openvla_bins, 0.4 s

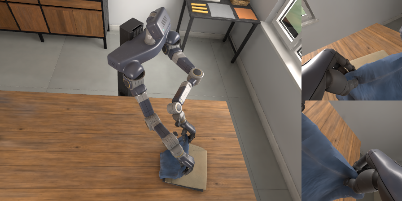R 192 387 1101, -10 82 56, 98 16 -6, 2, tips 18 36 126, 22 54 127, 3 52 126, -11 44 120, -28 48 110. L 223 251 1203, -12 88 47, -98 -16 6, 5, tips 13 -36 124, 21 -56 127, 0 -54 126, -13 -50 122, -28 -88 110. Base. Camera 2044, 12 -58 -81

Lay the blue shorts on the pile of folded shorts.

144 137 136 129 124 131 0 128 128 128 128 128 128 128 128 128 128 128 128 128 128 128 144 137 136 128 125 131 0 128 128 128 128 128 128 128 128 128 128 128 128 128 128 128 128 128 128
